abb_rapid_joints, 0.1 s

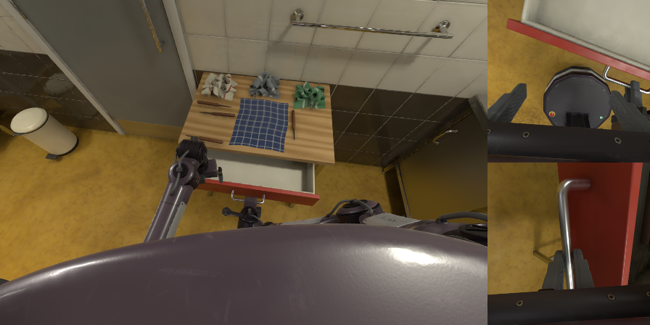R joints 23 15 -103 64 34 -58 -2, 384 -68 42, 63 -16 -76, 74 -19 65, 12. L joints -1 0 -19 95 4 -94 16, 431 106 204, 0 0 -100, 0 -100 0, 110. Torso joints 885. Base. Camera 121 -6 902, 47 -5 -88, -11 -99 0
T_ROB_R: MoveAbsJ [22.9,15.2,-103.0,64.1,34.1,-57.8,-2.3], vmax, fine, tool0;
T_ROB_R: g_MoveTo 11.7;
T_ROB_L: MoveAbsJ [-0.6,0.5,-19.4,94.5,3.6,-93.8,15.8], vmax, fine, tool0;
T_ROB_L: g_MoveTo 110.0;
Set_torso [884.7];
Set_base [0.0,0.0,0.0];

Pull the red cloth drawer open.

T_ROB_R: MoveAbsJ [22.7,15.4,-103.9,64.9,35.3,-58.6,-2.6], vmax, fine, tool0;
T_ROB_R: g_MoveTo 0.0;
T_ROB_L: MoveAbsJ [-0.6,0.5,-19.5,94.6,3.6,-93.8,15.9], vmax, fine, tool0;
